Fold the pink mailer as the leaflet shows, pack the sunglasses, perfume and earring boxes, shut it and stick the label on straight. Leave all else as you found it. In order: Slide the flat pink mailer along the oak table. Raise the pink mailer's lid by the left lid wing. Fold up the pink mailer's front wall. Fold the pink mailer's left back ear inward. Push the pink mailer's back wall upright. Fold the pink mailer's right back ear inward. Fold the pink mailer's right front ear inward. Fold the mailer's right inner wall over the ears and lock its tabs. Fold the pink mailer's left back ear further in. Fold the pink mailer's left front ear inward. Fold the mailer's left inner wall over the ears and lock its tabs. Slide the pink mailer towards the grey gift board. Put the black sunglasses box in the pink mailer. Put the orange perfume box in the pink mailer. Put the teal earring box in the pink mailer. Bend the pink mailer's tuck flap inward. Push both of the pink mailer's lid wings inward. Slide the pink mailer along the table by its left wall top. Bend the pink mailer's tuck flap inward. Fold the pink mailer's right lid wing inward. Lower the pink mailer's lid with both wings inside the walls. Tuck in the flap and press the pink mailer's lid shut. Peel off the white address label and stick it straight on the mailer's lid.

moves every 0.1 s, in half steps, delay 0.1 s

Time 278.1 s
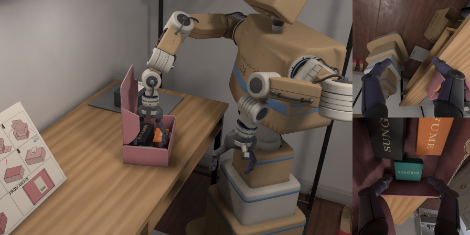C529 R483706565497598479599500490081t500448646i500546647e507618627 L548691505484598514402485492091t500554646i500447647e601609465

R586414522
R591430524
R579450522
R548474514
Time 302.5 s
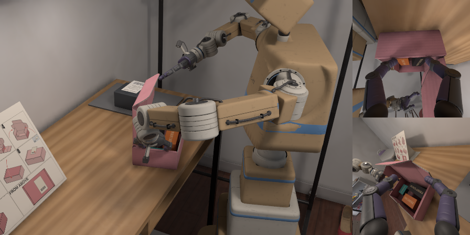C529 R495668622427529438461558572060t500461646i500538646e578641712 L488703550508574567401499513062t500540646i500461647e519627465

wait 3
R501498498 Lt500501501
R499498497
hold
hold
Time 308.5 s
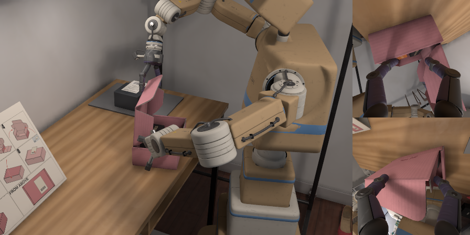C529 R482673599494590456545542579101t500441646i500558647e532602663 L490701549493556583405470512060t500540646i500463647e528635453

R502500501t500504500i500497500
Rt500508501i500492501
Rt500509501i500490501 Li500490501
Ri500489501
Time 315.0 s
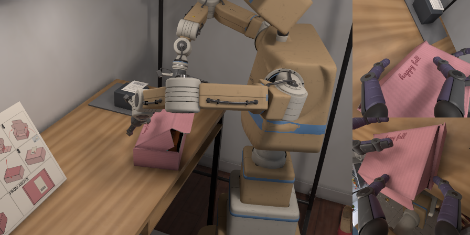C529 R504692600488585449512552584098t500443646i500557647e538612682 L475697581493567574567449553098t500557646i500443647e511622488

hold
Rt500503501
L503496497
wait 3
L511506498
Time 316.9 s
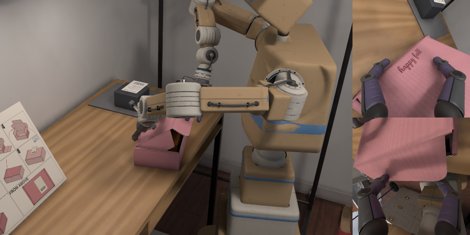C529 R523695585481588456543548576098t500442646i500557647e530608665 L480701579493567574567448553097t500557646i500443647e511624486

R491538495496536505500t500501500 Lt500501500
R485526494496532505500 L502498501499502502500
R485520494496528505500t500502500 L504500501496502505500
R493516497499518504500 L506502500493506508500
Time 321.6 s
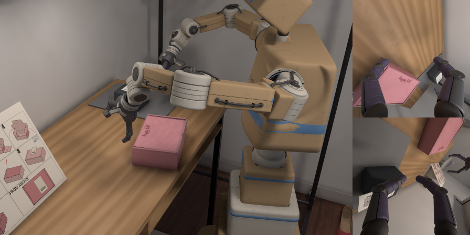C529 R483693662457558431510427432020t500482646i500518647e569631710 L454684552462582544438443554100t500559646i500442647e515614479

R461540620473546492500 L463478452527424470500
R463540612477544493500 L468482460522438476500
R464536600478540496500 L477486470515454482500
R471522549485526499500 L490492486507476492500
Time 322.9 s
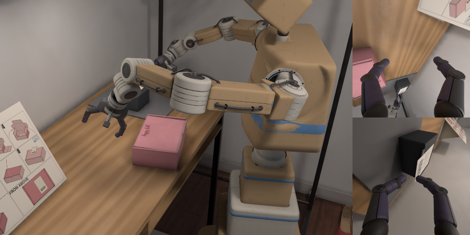C529 R470704691434546441480413454020t500482646i500518647e567645708 L445680542458583538411455499100t500559646i500442647e515615478

L503498497
hold
L503498497
R503496497
R500496489t500506500i500495500 Lt500489500i500511500
R494496476500502500500
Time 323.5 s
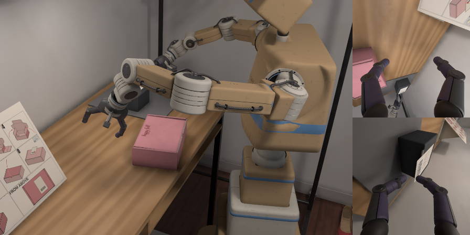C529 R469704690434546441480413454020t500482646i500518647e567645708 L445680542458583538411455500100t500558646i500442647e515615478

R489496466t500506500i500495500 Lt500490500i500511500
R488494465t500506500i500494500e485496494 Lt500495500i500511500
R489494472t500506500i500495500 Lt500497500i500510500
R496492483t500506500i500494500 Lt500496500i500505500
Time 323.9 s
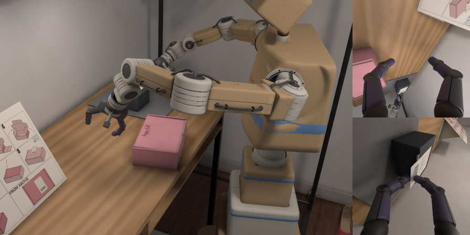C529 R467704684433546442480413454005t500490646i500512647e566645707 L445680542458583538411455499073t500546647i500456647e515615478

Rt500504500i500494500 Lt500493500i500504500
R503492497t500503498i500496498 Lt500502500i500503500
R501492496t500506496i500491495 Lt500498500i500511499
R501492496t500510494i500485492 Lt500498499i500502499
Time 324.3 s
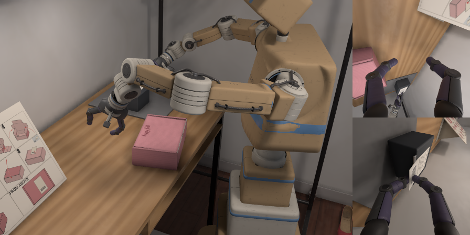C529 R466703683433546442480413454000t500494646i500508647e566644707 L445680542458583538411455500064t500544647i500463647e515615478

R503492499t500510495i500485492 Lt500492499i500507499
R503492499 Lt500499499i500497500
R503492499 Lt500499500i500496500
R503490497 Li500495501
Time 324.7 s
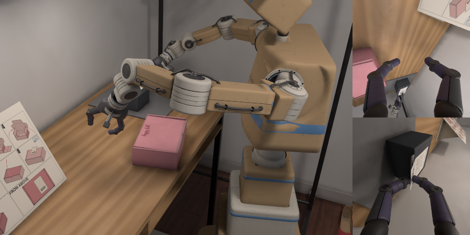C529 R466702683433546442480413454000t500495645i500507646e566644707 L445680542458583538411455499056t500539646i500466646e515615478

R503484497
R503474499
R504458500
R506440502
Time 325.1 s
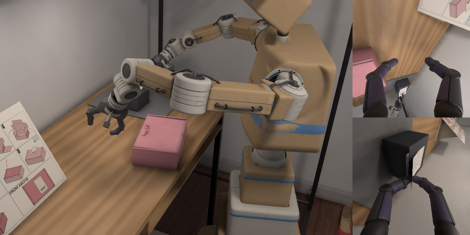C529 R466697683433546442480413454000t500495645i500507646e567641709 L445680542458583538411455500060t500539646i500462647e515615478

R504426495
R505414482500502500500
R502426449499506502500
R502458405497512503500
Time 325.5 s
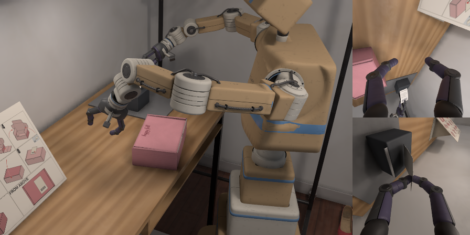C529 R467684681432546443479413455000t500495645i500507646e570636710 L445680542458583538411455500060t500539646i500462647e515615478

R500486371497516503500e494504498
R500494361495518502500e476506491
R500494361494518504500
R501496363496516505500
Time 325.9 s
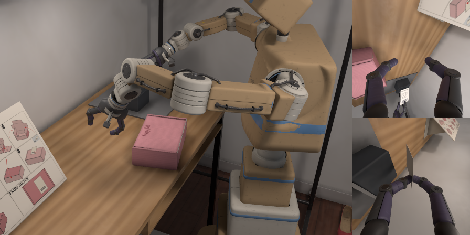C529 R466681655425544450476412460000t500495645i500507646e571636711 L445680542459583538411455499060t500539646i500462647e515615478

R502496361496516505500
R499496363496518505500
R500498365497518503500e409526435
R499496369497518503500e406524421
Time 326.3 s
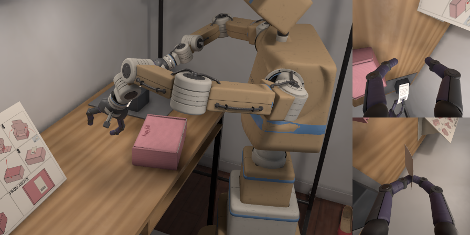C529 R465681623418540459473410466000t500495645i500507646e553642700 L445680542458583538411455499060t500539646i500462647e515615478

R499496373496518505500e411528408
R501498374496518505500e417532393
R502498372497516503500e425534382
R499498373497516503500e437532373
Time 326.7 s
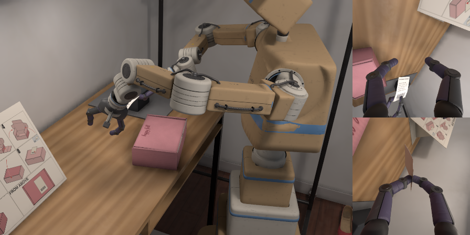C529 R464680596412537468472408472000t500495645i500507646e535648678 L445680541458583538411455499060t500539646i500462647e515615478

R500496378497518503500e449524365
R499496380497518503500e463518362
R501496397499514504500e478512378 L500498504
R501498419499510504500 L495498513
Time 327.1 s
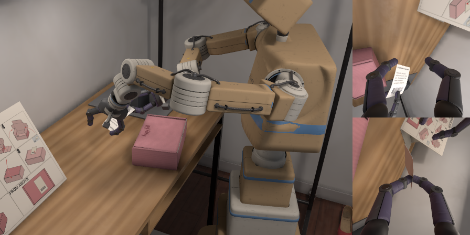C529 R463680571409534478470407478000t500495645i500507646e527652651 L445680541458583538411455499060t500539646i500462647e515615478

R501496453499506502500 L494496517
R501496481
hold
R503498503499500502500
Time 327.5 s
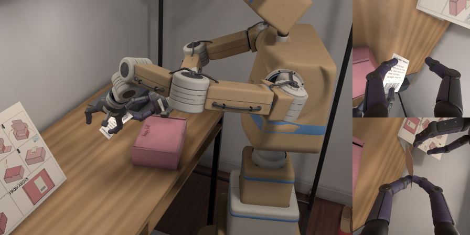C529 R463680565408534481470407479000t500495645i500507646e526653643 L444680543459583538411455499060t500539646i500462647e514615480

hold
L504498501
hold
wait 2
R502498505 L503496503
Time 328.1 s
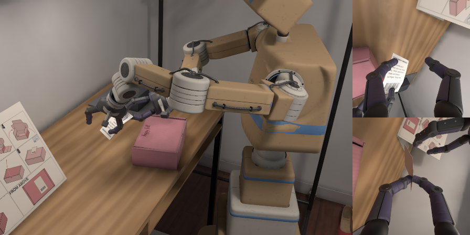C529 R463680565408533481471407479000t500495645i500507646e526652643 L444680543458583538411455499060t500539646i500462647e514615480

R502498507 L502496505
hold
hold
hold
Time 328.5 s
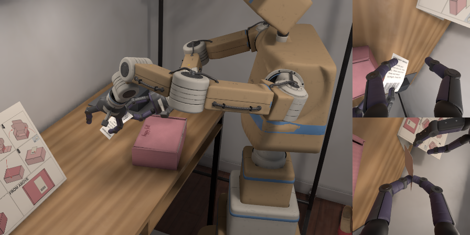C529 R463680565408533481471407479000t500495645i500507646e526652644 L444680544458583538411455499060t500539646i500462647e514615481

hold
B498504494
B493510484
B489517472
R505496498500500500500t500507497i500485493 B485524461
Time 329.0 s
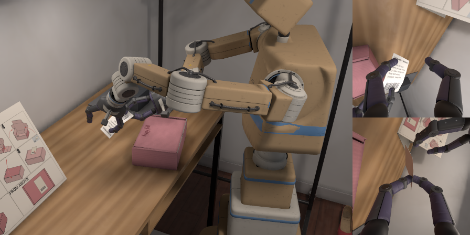C529 R464680567407533483470407480000t500495645i500507646e529652643 L444680546460583539410455502060t500539646i500462647e513615480

B481531450
B478536441
B475541433
B473546427
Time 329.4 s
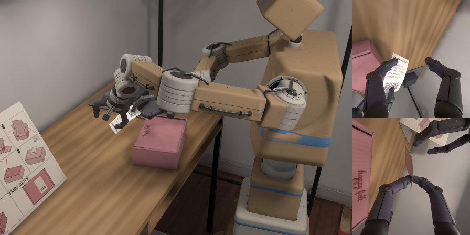C529 R473680573406533500467407486000t500495645i500507646e551652636 L450680556467583546412455518060t500539646i500462647e505615479

B471549422
B470550419
B471550419
B471549422
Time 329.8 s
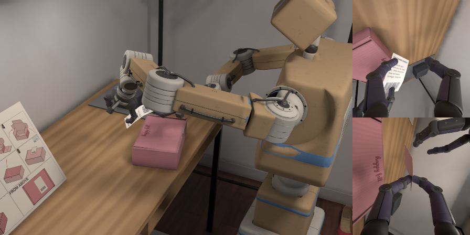C529 R486680579408533522465407494000t500495645i500507646e576652622 L459680568479583552419455538060t500539646i500462647e495615481

L502498501 B472547425
B474544430
B477539437
B480533446
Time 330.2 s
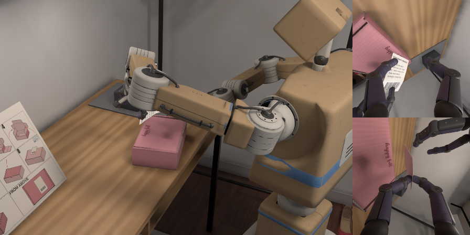C529 R497680581415533540464407501000t500495645i500507646e595652605 L469680575490583555428455554060t500539646i500462647e487615484

B482528455
B487521467
B491514478
B496506490
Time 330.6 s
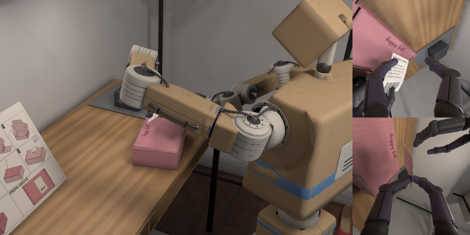C529 R504680582419533549464407505000t500495645i500507646e603652597 L475680579496583556434455561060t500539646i500462647e483615485

hold
hold
hold
hold
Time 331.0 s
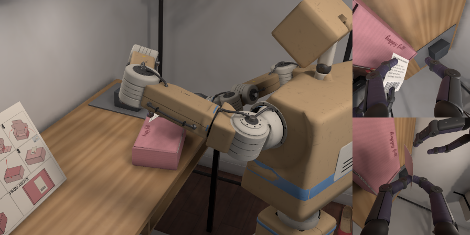C529 R504680582420533550464407505000t500495645i500507646e604652595 L475680579496583556435455561060t500539646i500462647e482615485

R504518500
R506540502
R506550500
R506554500499500497500
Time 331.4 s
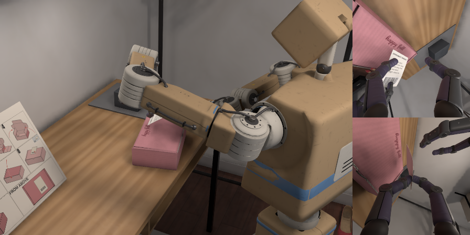C529 R504686582420533550464407505000t500495645i500507646e603652595 L475680579496583556435455561060t500539646i500462647e482615485

R507554498498498495500
R507552498498498493500 L504500501
R504536500497500486500 L505518515
R500518500498500478500 L506538528
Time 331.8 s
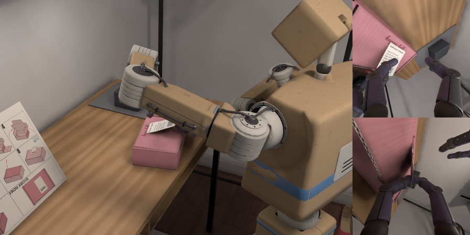C529 R505698582421537549461408505000t500495645i500507646e603654593 L475681580496583556435455561060t500539646i500462647e482615486

R499510502497500473500 L507548539
R499506502497498475500 L508550540500500500500
R499506502497498475500 L507550537
R500506500496500477500 L508542531
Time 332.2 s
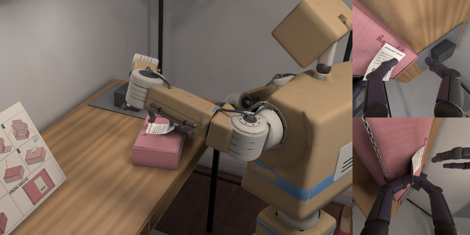C529 R504701582430553547443418507000t500495645i500507646e604664588 L476693589497583556435456562060t500539646i500462647e487623496

R503504499497500486500 L505524519
R503498499
hold
hold
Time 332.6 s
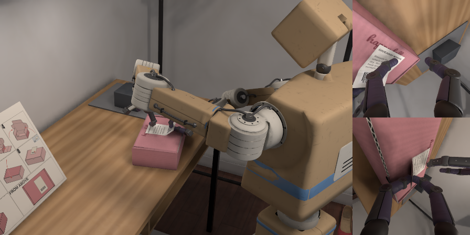C529 R504702582433559546438422508000t500495645i500507646e603666585 L477697591497583556435456562060t500539646i500462647e489625499

hold
hold
hold
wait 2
R500496500500500496500t500504498i500492496 L503504497
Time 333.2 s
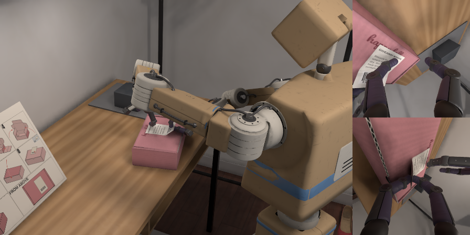C529 R504702582433558546438422508000t500495645i500507646e603666585 L477696591497583556435456562060t500539646i500462647e489625499

R496494499500500489500t500501500i500499500 L503512497
R494494500499500487500t500498500i500502500 L503516499
R496494500497500486500t500496500i500504500 L504514500
Rt500491501i500506500 L507510498
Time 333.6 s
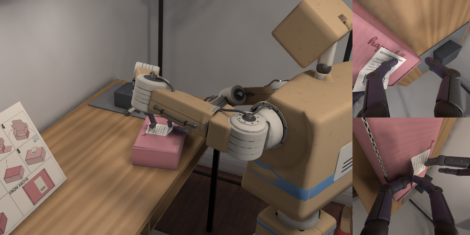C529 R503701582438564546432427509000t500494645i500509646e600666581 L477699591497583556435456562059t500539646i500463646e489627499

R500498500t500490501 L509510499
R500498500500500500500t500490501 L511510500i500496501
Rt500492501 L513508499i500494501
L513506499i500491502
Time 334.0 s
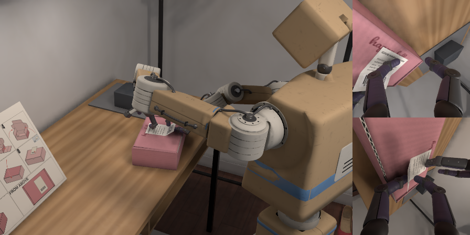C529 R503701582440566545430429509012t500485645i500514646e599666580 L478700591497583556435456562054t500539646i500468645e489628499

L515504499i500489502
L513496499i500487502
Rt500497502 L511488498i500485502
Rt500498502 L512480496i500485502
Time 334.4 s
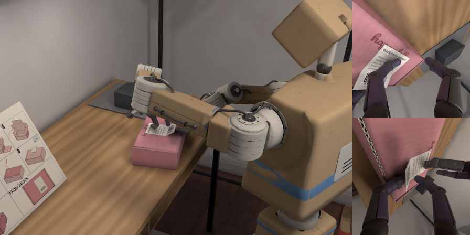C529 R503701582440566545430429509014t500483645i500514646e599666580 L479700591496583556435456561056t500539646i500466646e488627498

L517476496i500488501
L523482496i500496500
L527494495i500505499
Rt500498501 L529504496i500508499
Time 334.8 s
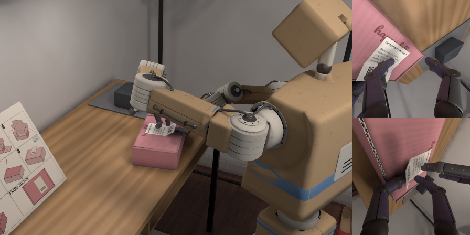C529 R503701582440566545430429509014t500484646i500514646e599666580 L482697590496583556435456561068t500539646i500454647e488625497

L525510497
Rt500499501 L519516496
L511516498
L505514498
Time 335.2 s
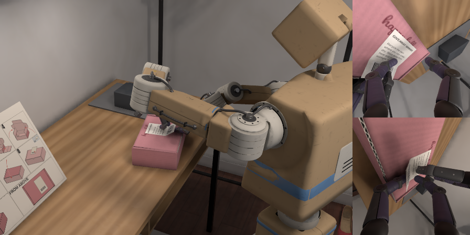C529 R503701582440566545430429509014t500484646i500514646e599666580 L487699590496583556435456562061t500539646i500461646e488627497

Rt500499501 L503516499
R504498501 L500514500i500497502
R504496500 Li500495502
R506496500 Li500493503
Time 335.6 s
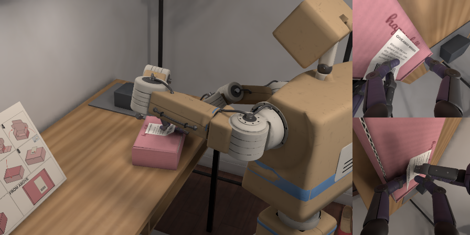C529 R503701582440566545430429509013t500485647i500514646e599666580 L488700590497583556435456562055t500539646i500467644e488628498

R506494500 Li500492503
R506494500 Li500491504
R508492501 Li500490504
R509492499 Li500489504
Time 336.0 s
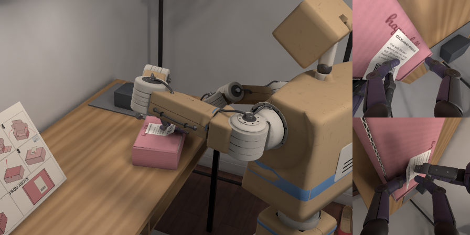C529 R503701582439566545430429509014t500484647i500514646e600666580 L488700590498583556434457562056t500539646i500466645e488627498

R509492499t500500499 Li500488503
Rt500501498 L500514500i500488503
Rt500502498 Li500487503
Li500486503
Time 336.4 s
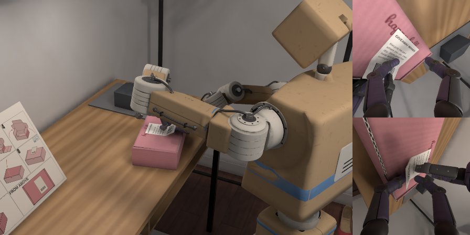C529 R504701582439566545430429510015t500483647i500514646e600666581 L487700590498583556434457562056t500539646i500466646e488627498

Rt500503498 Li500485503
hold
R504494500 Li500484503
Rt500503499 Li500483502
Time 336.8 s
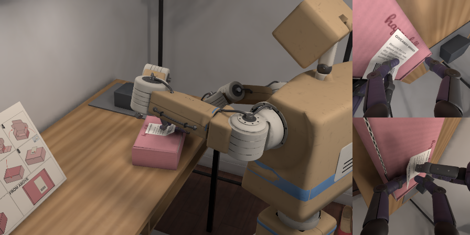C529 R504701582440566545430429510013t500484646i500514646e600666581 L487700590498583556434457562057t500539646i500465646e488627498

hold
Li500482502
Li500482502
Li500481502
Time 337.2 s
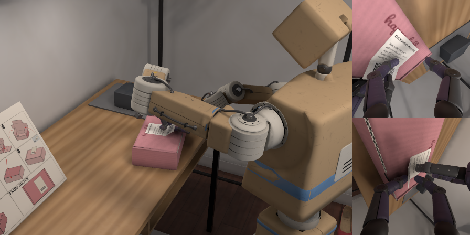C529 R504700582440566545430429509012t500486646i500514646e600667581 L487700590498583556434457562057t500539646i500465646e488627498

Li500480502
R504494500
R507494498t500501500 Li500479502
Rt500501500
